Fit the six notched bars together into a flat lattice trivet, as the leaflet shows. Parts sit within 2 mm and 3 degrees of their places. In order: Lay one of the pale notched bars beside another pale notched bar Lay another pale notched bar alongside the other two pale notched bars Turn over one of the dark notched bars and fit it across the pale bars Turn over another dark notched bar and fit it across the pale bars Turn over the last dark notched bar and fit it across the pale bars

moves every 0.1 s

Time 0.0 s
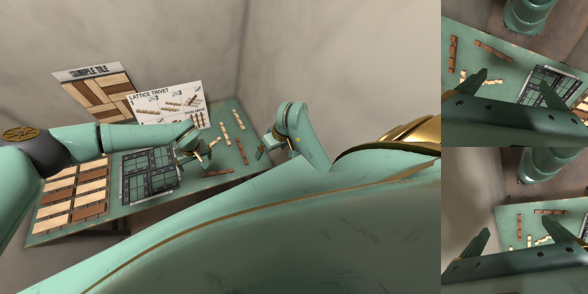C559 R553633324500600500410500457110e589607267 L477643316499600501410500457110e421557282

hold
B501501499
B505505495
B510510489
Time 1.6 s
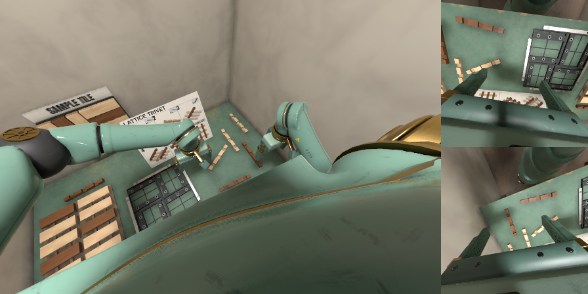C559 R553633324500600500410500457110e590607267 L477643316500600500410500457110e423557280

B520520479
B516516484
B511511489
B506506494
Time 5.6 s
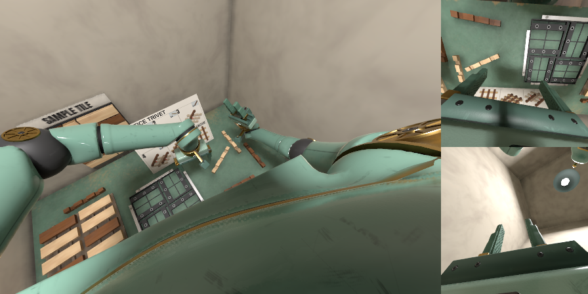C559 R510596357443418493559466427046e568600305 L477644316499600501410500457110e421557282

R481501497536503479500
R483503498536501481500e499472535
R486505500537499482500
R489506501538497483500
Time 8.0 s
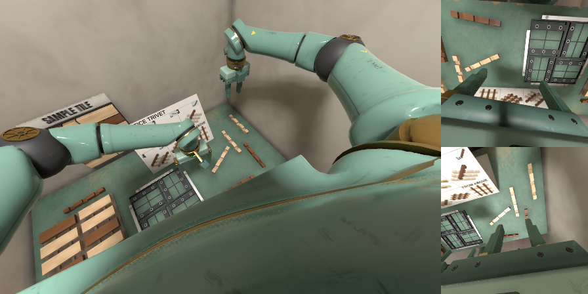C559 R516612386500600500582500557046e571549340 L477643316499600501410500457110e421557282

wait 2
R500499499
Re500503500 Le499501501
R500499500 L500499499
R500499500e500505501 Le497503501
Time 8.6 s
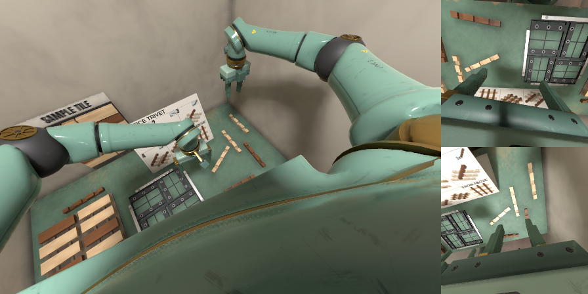C559 R516610386500600500583500557046e572548340 L477642316499600501410500457110e421556282

Re501505501 Le497503501
Re501506501 L500499500e497504502
Re501505501 Le497504502
Re501507502 Le496505502
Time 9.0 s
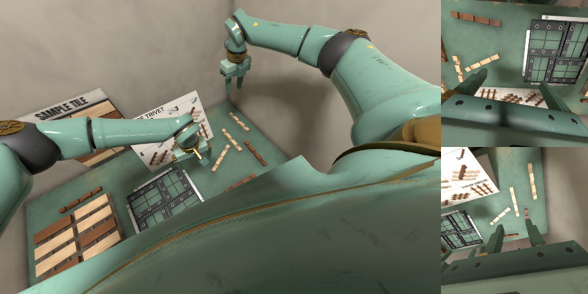C559 R516605386500600500582500557046e572545340 L477637316499600501410500457110e420553282

Re501507502 Le496505502
Re501508502 Le496506502
Re501509502 Le496506502
Re501509502 Le496507502
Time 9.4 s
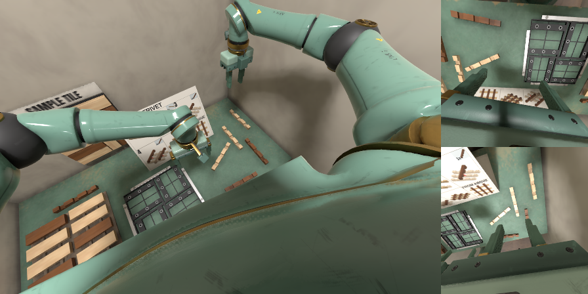C559 R517597385500600500582500557046e573541340 L477629315499600501410500456110e418548283

Re500509502 Le496507502
Re500509502 L500499500e496507502
Re500509502 Le496507502
R500499500e500509502 Le497507502
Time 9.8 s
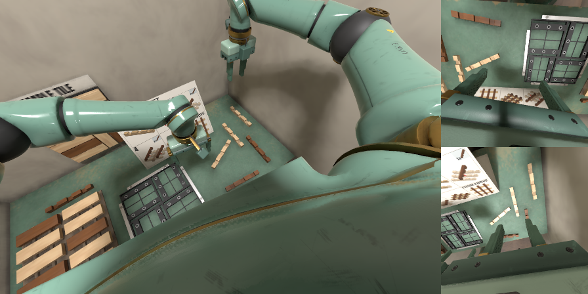C559 R517589385500600500582500557046e574537340 L478620314500600501410500456110e417542283

Re500509502 Le497506502
Re500509502 Le497507502
Re500509502 Le497508502
Re499509502 Le497508502
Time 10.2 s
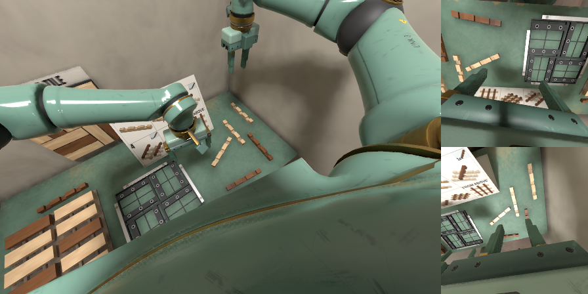C559 R518580383500600500582500557046e575532339 L478612313499600501410500456110e416537282

Re499510502 Le497508502
Re499509502 Le497507502
Re499510502 Le497508502
Re498510502 Le497509502
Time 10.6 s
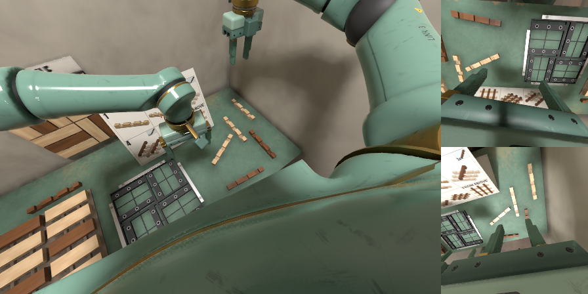C559 R518571382500600500582500557046e576527339 L479603311500600501410500457110e415531281

Re498509502 L500500500e497509502
Re498509502 Le497509502
Re498510502 Le497509502
Re497510502 Le497509502
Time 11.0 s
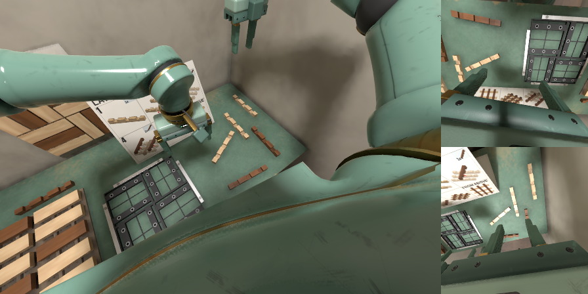C559 R519561380500600500582500557046e576522337 L480593309500600501410500456110e415525280

R499500500e497509502 Le498509502
Re497507502 Le499507502
Re498506501 Le498506501
Re499506501 Le498506501
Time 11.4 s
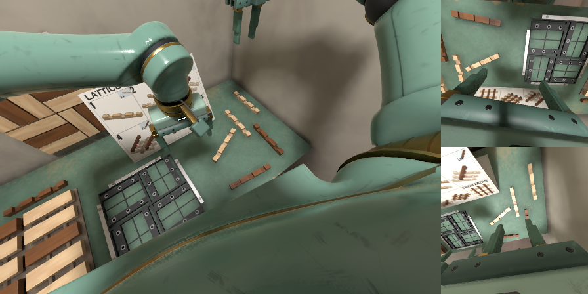C559 R520554378500600500582500557046e576518336 L481586308499600501410500456110e415521279

Re499505501 Le499505501
Re499504501 L500501500e499504501
R500501499e499503501 Le499504501
Re499504501
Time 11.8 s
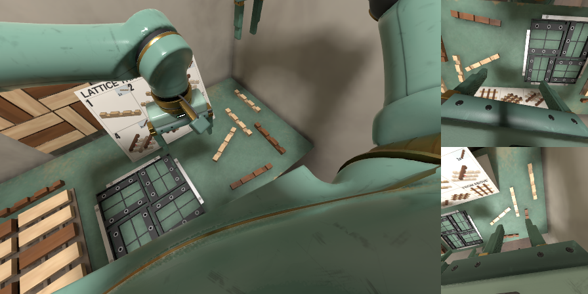C559 R521551377500600500582500557046e577517336 L481583307499600501410500456110e415520279

hold
hold
hold
hold
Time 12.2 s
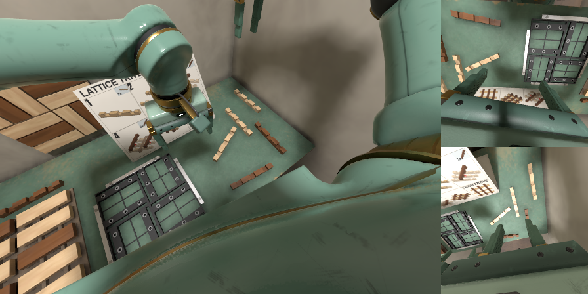C559 R521550377500600500582500557046e576517336 L482582307499600501410500456110e415520279

hold
R500509500500500500496
R500519499
R501532499
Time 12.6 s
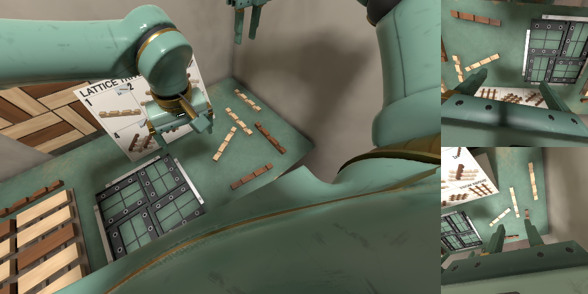C559 R521556377500600500582500557042e577519336 L482582307499600501410500456110e415520279

R501544499
R500552500
R500557500
R500558499
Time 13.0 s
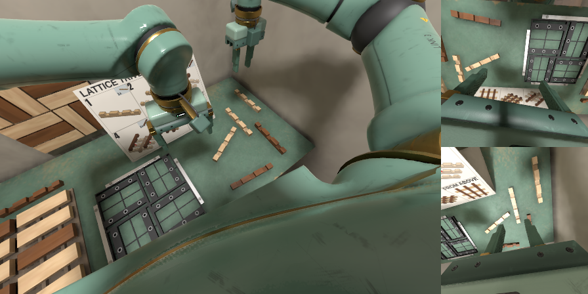C559 R521579377500600500582500557042e580531337 L482582307499600501410500456110e415520278

R501559498
R501558499
R500558499500500500500
R500558499
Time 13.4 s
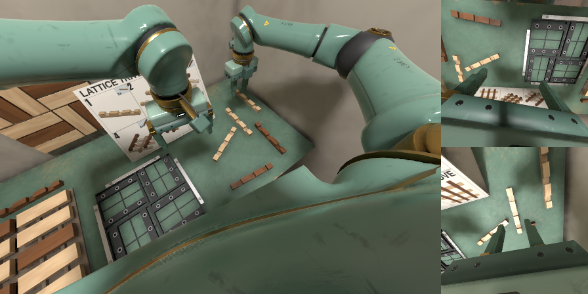C559 R521605377500600499583500556042e580545336 L482582307499600501410500456110e415520279

R500558499
R500553499
R500548499
R500536499
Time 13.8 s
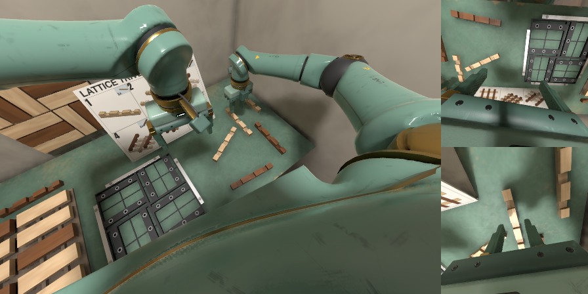C559 R521627377500600499583500556042e578556335 L482582307499600501410500456110e415520278

R500524499
R501511500
R500503500
hold
hold
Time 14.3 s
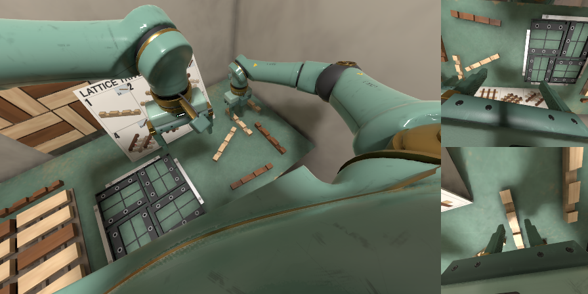C559 R521632377500600500583500556042e576559334 L482582307499600500410500456110e415520279

hold
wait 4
R498503500501500500500
R496509501501499501500
R497514500
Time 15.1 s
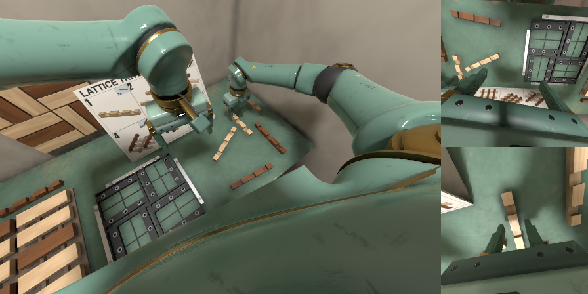C559 R520635377499600500582500557042e576561334 L482582307499600500410500456110e415520279

R500516499
R500515499
R500511500
R500506500
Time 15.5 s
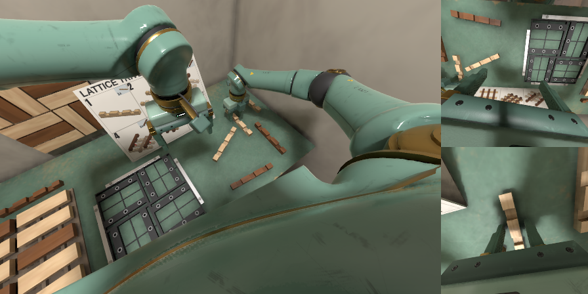C559 R520641377499600500582500557042e574564333 L482582307499600500410500456110e415520279

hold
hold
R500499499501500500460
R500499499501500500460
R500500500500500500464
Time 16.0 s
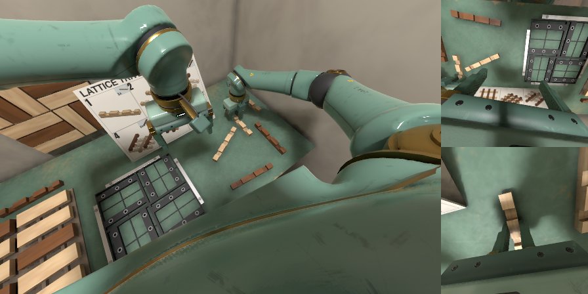C559 R520641377499600501582500557019e574564333 L482582307499600500410500456110e415520279

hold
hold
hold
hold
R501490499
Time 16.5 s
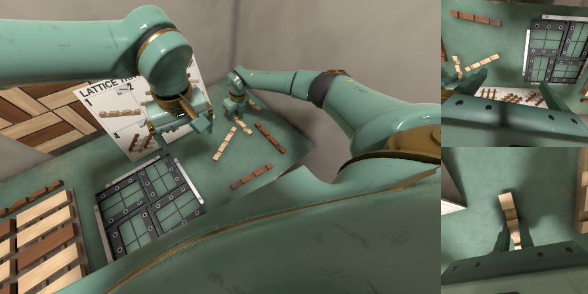C559 R520640377499600501582500557019e574564333 L482582307499600500410500456110e415520279

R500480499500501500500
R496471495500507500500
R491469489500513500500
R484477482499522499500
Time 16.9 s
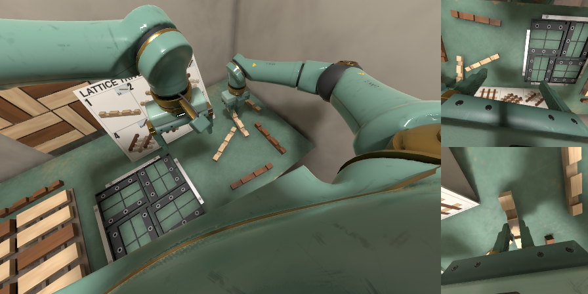C559 R517628374499600502589500545020e577559334 L482582307499600500410500456110e415520279

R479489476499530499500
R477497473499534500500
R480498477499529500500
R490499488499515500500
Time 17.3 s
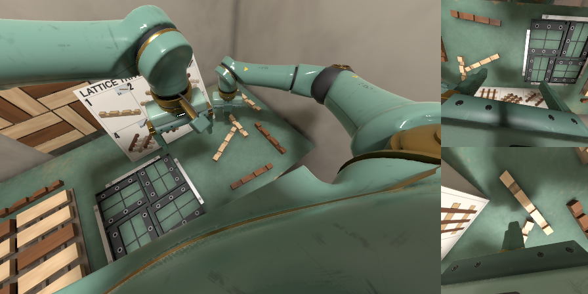C559 R508627364500600500600500503000e574561334 L482582307499600500410500456110e415520279

R497500497500504500500
hold
hold
R503499503500495500540
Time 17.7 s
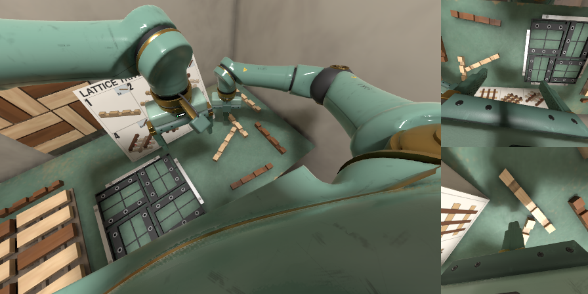C559 R508627364500600500600500503000e574562334 L482582307499600500410500456110e415520279

R506498508500489500540
R510497514500481500529
R513497519500474500500
R514498521500472500500
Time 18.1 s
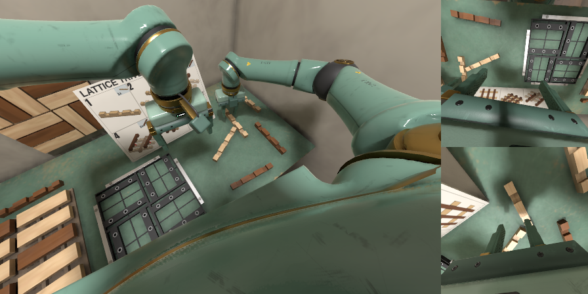C559 R513626371500600500594500533042e574559334 L482582307499600501410500456110e415520279

R514502520499474500500
R509510512500484500500
R503516504500494500500
R500513500
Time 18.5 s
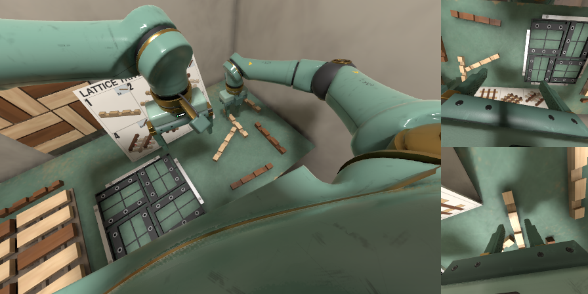C559 R516631376500600499586500552042e573559335 L482582307499600500410500456110e415520279

hold
R501500499501500500500
R501499499
hold
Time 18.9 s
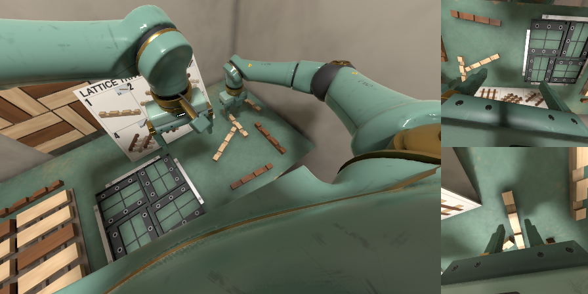C559 R516631376500600500586500552042e573559335 L482582307499600501410500456110e415520279

R500501499
R500510499
R501520499501500501500
R501521500
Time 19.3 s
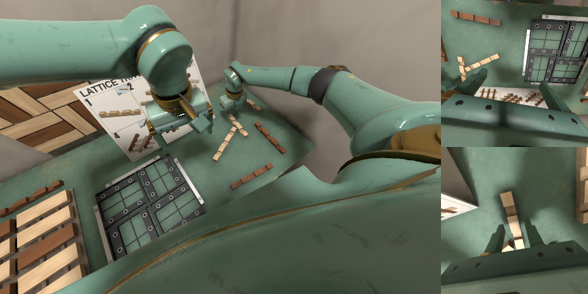C559 R516637375499600501586500552042e573562334 L482582307499600500410500456110e415520279

R500517500
R500509499
R500503499
hold
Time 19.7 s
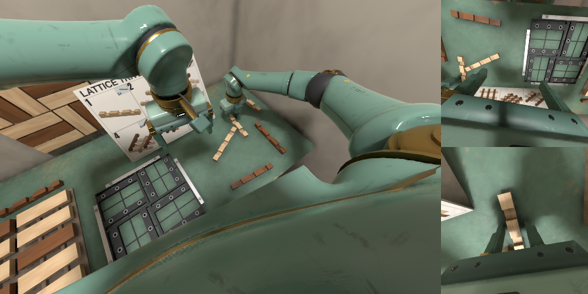C559 R516641376499600501586500552042e572564333 L482582307499600501410500456110e415520279

R500499500500500500460
R500499500500500500460
R500499499500500500473
hold
hold
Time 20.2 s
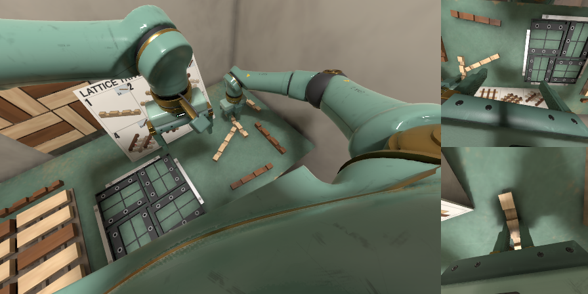C559 R516641375499600501586500552019e572564333 L482582307499600500410500456110e415520279

hold
R500491500
R499481499500501500500
R497472495500505500500
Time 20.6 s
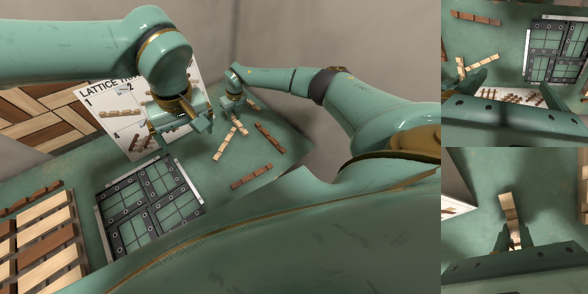C559 R516635375499600501586500550019e573562334 L482582307499600500410500456110e415520279

R494468491500511500500
R487477484499520500500
R482489478499529499500
R480496474499532499500
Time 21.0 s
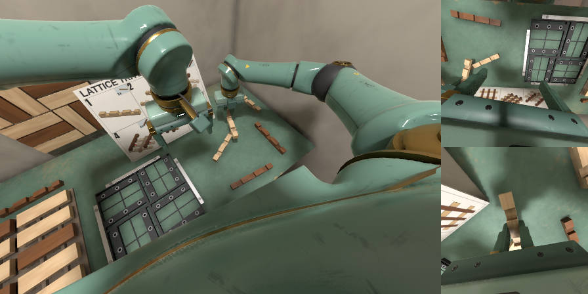C559 R510627368500600501598500518019e574560334 L482582307499600500410500456110e415520279

R479497474499533500500
R480497474499533500500
R480499474500532499500
R481503477500529500500
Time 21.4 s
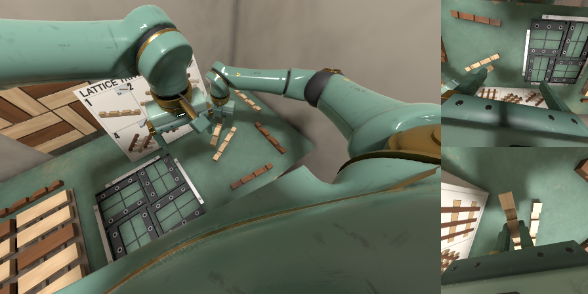C559 R501627357500600500596500471019e570564334 L482582307499600500410500456110e415520279

R485508480500525500500
R491514487499516500500
R497518495
R500513500
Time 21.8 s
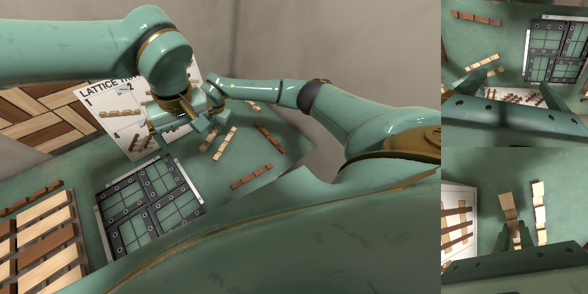C559 R498633352500600499588499453019e567569332 L482582307499600500410500456110e415520279

hold
hold
hold
R500507500501500500500
R500515501501500501500
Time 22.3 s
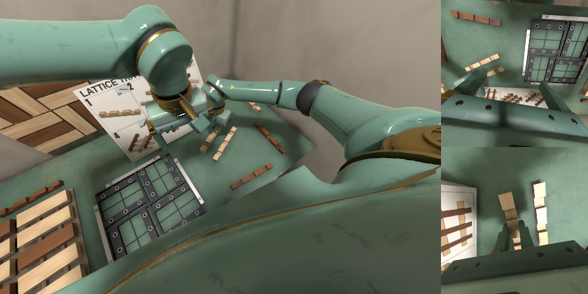C559 R498635353500600500588500453019e567570331 L482582307499600501410500456110e415520279

R500516500
R500511500
R500508500
R500504500
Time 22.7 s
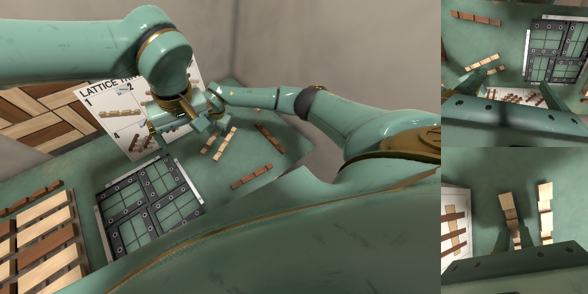C559 R498641353499600500588501453019e566573330 L482582307499600500410500456110e415520279

hold
R501501500
hold
hold
R501501499
R501500499
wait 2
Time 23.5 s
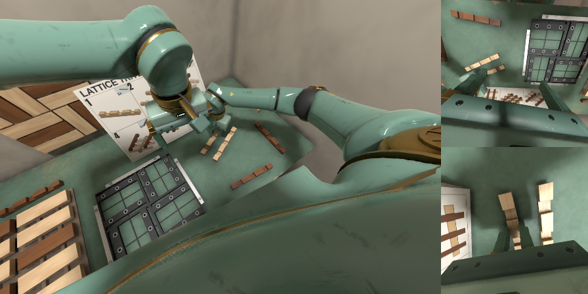C559 R498641353499600500588501453019e566573330 L482582307499600500410500456110e415520279

R500500499500500500514
R500500499500500500513
hold
hold
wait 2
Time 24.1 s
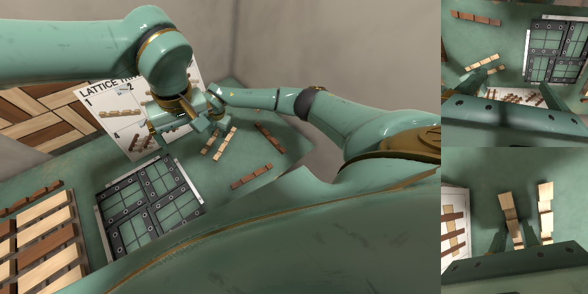C559 R498641353499600500588501453032e566573330 L482582307499600500410500456110e415520279

R500492500
R501483500
R504473504500497500500
R509469509500493500510
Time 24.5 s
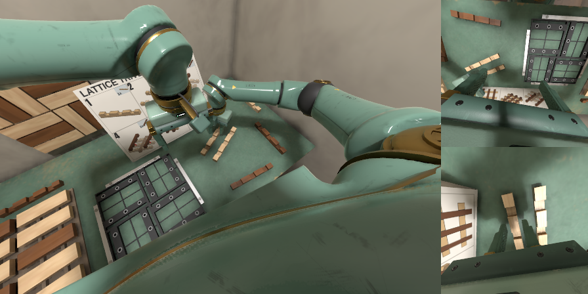C559 R499632354499600501590501456033e568570331 L482582307499600500410500456110e415520279

R520476521500485500500
R529488531500479500500
R533495536499476500500
R534497537499475500500
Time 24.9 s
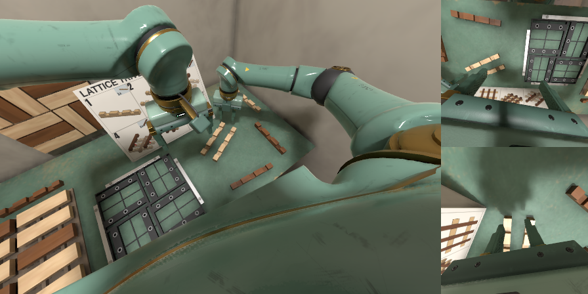C559 R511627367499600500599501486042e574562333 L482582307499600500410500456110e415520279

R534497536500475499500
R534496537501475500500
R533496537501475500500
R534497537500475500500
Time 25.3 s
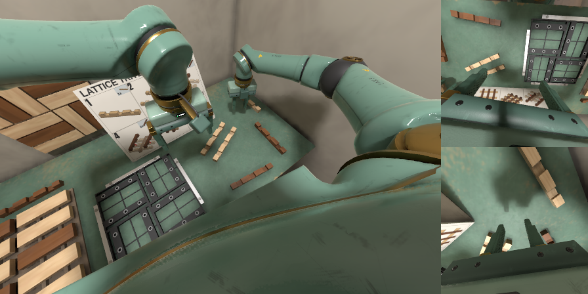C559 R526626384500600500597501523042e578557334 L482582307499600501410500456110e415520279

R534497537500475500500
R533497536501475500500
R530499534501477500500
R526504528501481499500
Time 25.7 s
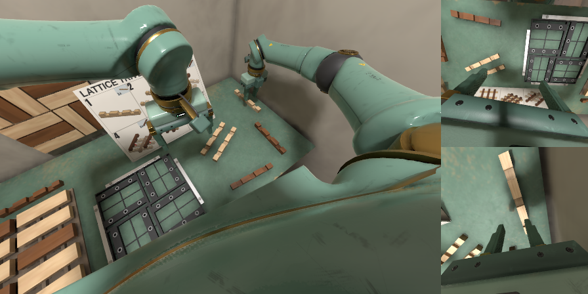C559 R540626399500600499583501555042e574554336 L482582307499600501410500456110e415520279

R516512517501488499500
R505517506
R499512500
hold
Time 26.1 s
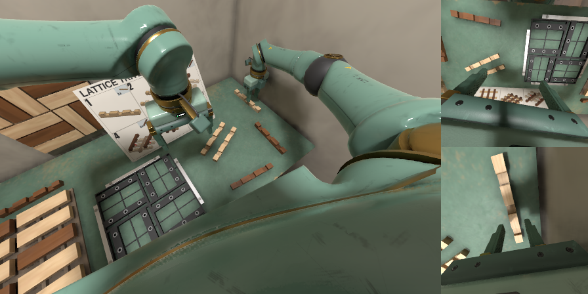C559 R542631402500600500579500561042e568557336 L482582307499600500410500456110e415520278

R500500499
hold
hold
hold
R500510499
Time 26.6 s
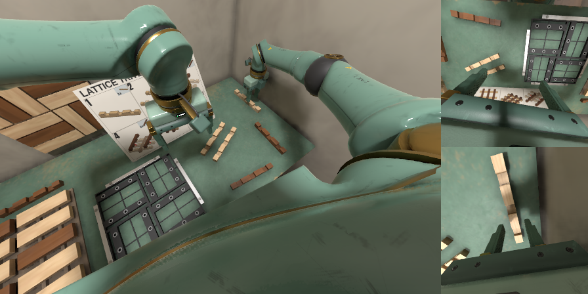C559 R542631402500600500579500561042e568557336 L482582307499600500410500456110e415520279

R500521499501500501500
R500523499
R500517499
R499509500
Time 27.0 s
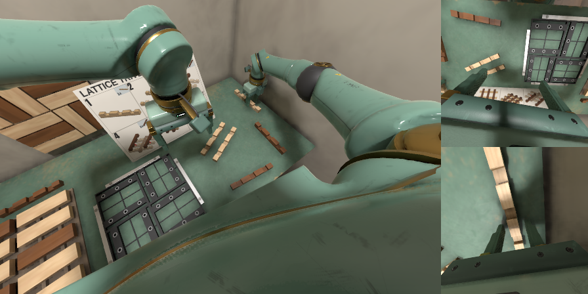C559 R542640401499600501579500561042e564561335 L482582307499600500410500456110e415520278

hold
hold
R501499499500500500460
R501499499500500500460
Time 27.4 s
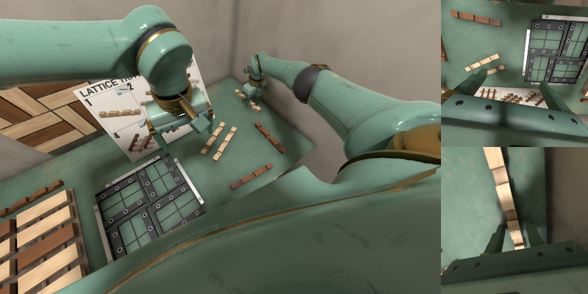C559 R542641401499600501579500561040e563562335 L482582307499600500410500456110e415520279

R500499499500500500460
hold
hold
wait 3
R500491500
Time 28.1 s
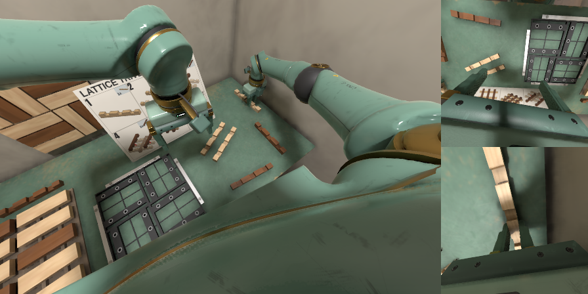C559 R542641401499600501579500561019e563562335 L482582307499600500410500456110e415520279

R499481498500501500500
R497472490500504500500
R494468478500509500500
R489478461499516500500
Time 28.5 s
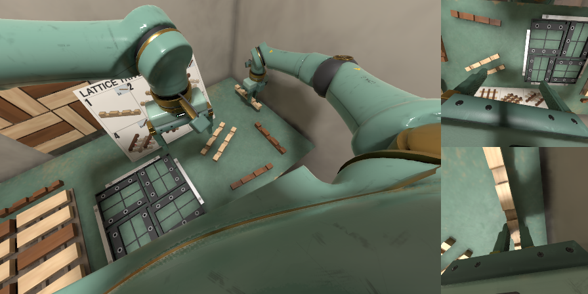C559 R541630397500600502583499555019e576556335 L482582307499600500410500456110e415520278

R484490449499522500500
R482497443499524500500
R482498442498524500500
R482498443498525500500
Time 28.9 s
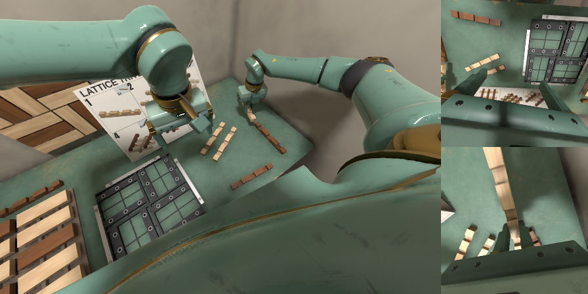C559 R534627374500600501597499525019e590556330 L482582307499600500410500456110e415520279

R482499443499525500500
R481499443499524500500
R481498443499524500500
R481498443499525500500
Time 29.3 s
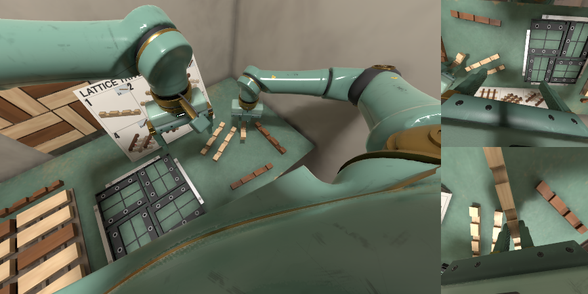C559 R526627350500600501599500488019e594559327 L482582307499600500410500456110e415520279

R482499444499525500500
R483503447499523500500
R485508454499519500500
R491515472499511500500
